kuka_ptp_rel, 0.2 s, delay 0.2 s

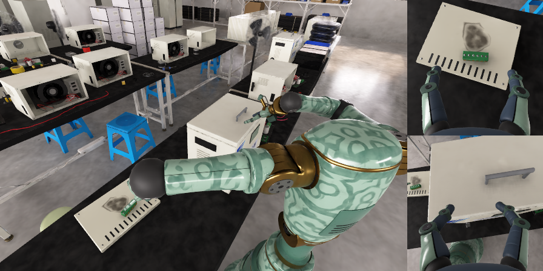R joints 83 23 -73 126 50 -82 150, 368 71 380, 57 46 -68, 63 -78 0, 54, tips 0 -33 97, 0 32 97. L joints 10 96 -62 97 -159 33 26, 257 549 133, 36 50 -79, 80 -60 -1, 83, tips 0 50 96, 0 -50 97. Torso joints 458. Camera -250 397 803, 78 -17 -61, -20 -98 3

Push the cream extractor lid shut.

R: PTP_REL {A1 2.16, A2 1.53, A3 1.46, A4 2.71, A5 3.25, A6 -1.33, A7 1.49}
R: GRIP(55.9)
L: PTP_REL {A1 -0.02, A2 -0.16, A3 -0.01, A4 -0.14, A5 -0.07, A6 0.00, A7 -0.01}
